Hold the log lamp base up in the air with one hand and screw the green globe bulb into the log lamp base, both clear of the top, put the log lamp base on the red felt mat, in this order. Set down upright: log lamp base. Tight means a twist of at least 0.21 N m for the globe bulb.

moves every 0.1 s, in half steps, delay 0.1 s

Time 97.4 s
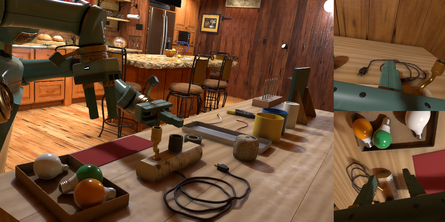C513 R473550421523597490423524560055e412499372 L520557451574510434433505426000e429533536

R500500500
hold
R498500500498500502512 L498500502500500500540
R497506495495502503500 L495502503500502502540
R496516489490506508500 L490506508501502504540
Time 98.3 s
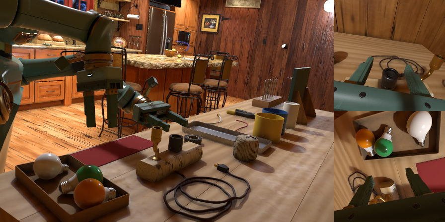C513 R472555417513596476426525562067e417495377 L517560453572514432431503428066e429532540

R494540472466518521500e561496537 L478528505504506509500
R493536476471516518500e554496535 L483526502503504507500
R496524483479512512500e539498527 L490518500501504504500
R496514489486508507500e525500518 L492510500
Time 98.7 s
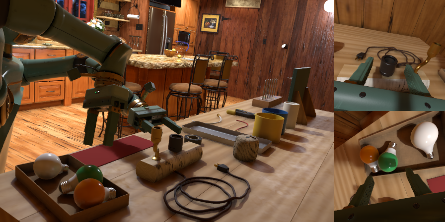C513 R472564411494589454430529565067e429494385 L513566454568520429427501431066e429533544

hold
L498500500
R498498500
hold
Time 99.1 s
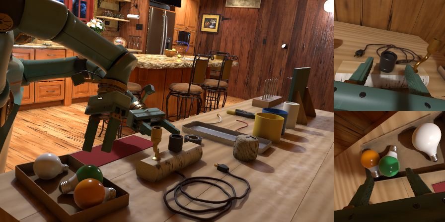C513 R471566410489585449431531566067e432494387 L513567454567521428427500432066e429534545

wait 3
L496498499
hold
hold
R498508498497496503497 L503500497
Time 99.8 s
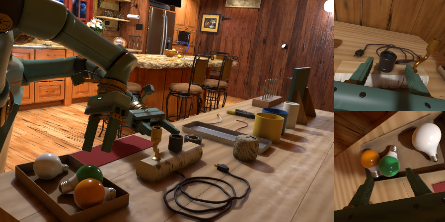C513 R471566410490585449431531566067e432494387 L512567454566521428427500432066e429534545

R497518493494492507500 L508502492
R497532485491490510500 L516508485
R497542479490488510500 L521510480500500502500
R497544477492490506500 L521512478
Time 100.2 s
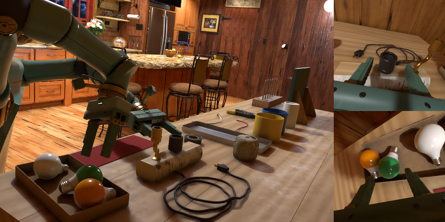C513 R471571407488582444426530560064e436496387 L515568452566521428427500432066e430538541

R495538476e514528476 L519510478
R493530478500498502500e508526475 L517506479
R494524482e504522481 L514504485
R496516489 L509502490
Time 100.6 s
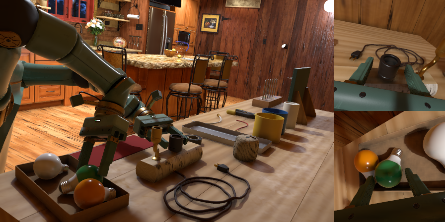C513 R470578403488580442423529557064e438500384 L519570448566521428426499432066e431543536

R497508493 L505500495
hold
hold
hold
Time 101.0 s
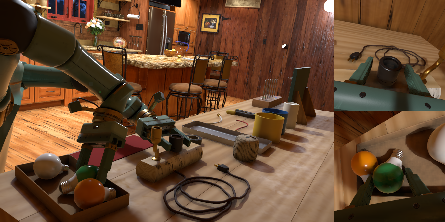C513 R470580401488580442423529556064e438502382 L520571446566521428426499432066e431546534

R498500500500500500492 L500500500500500500460
L500498500500500500460
L498498500500500500460
L498498500500500500463
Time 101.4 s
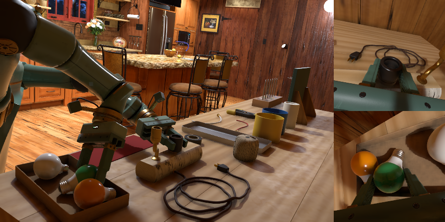C513 R470580401488580442423529556059e438502382 L520571446566521428426499432038e431546534

R500500500500500500497
hold
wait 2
R500486502500500498500 L498492500
R501470506503500497500 L498484500500498500500
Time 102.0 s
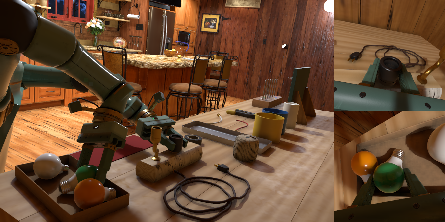C513 R470580401488580442423529556059e438502382 L520571446566521428426500432038e431546534

R504442519510494492500 L497468503498498498500
R507418530517486488500e449480482 L496456507499496494500
R512400546530476478500e441496464 L497446514498494489500
R519396560539466472500e443514452 L496444518497490485500
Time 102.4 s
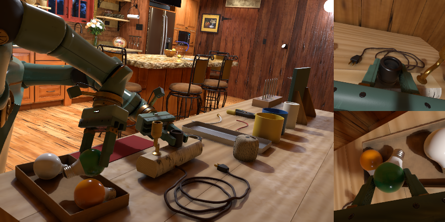C513 R471570405495585447422529555059e431498381 L520566447568520429428501431038e430541534

R525400571543462467500e461528454 L495448523495488485500
R530406583543460463500e484536461 L493454529497488485500
R537412590544460461500e505540470 L493458537498488483500
R539416597544460459500 L492462543500486484500
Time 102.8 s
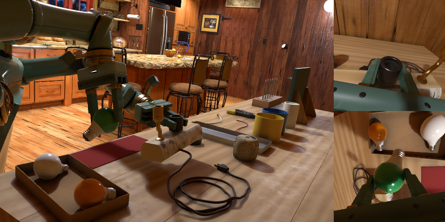C513 R477549420526594476416534543059e423503372 L520556452575512435434507425038e428530536

R545426601543460456500 L491470549501486486500
R548434603541460454500 L489472555501486488500
R554442607539462454500 L488478553500488490500
R559450608540464452500 L491484547502490492500
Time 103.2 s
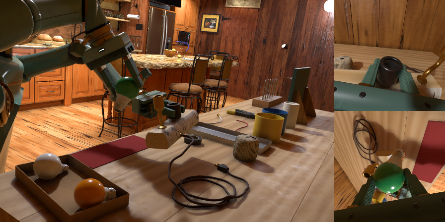C513 R486534440554583515418548531059e428510369 L518550462582504443443514419038e425520540

R563462601538466451500 L493490529501494494500
R563472592535468455500 L497494512500496498500e502502511
R558484577527474463500 Le502506509
R549492563521482472500 L498496502
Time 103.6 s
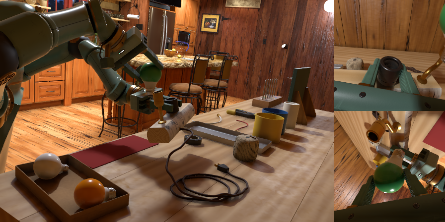C513 R499526461569555547429566527059e436515370 L517548469585502447448517417038e423517544

R537498545514490483500 L496496501498500498500
R524500528508494492500
R511502513
hold
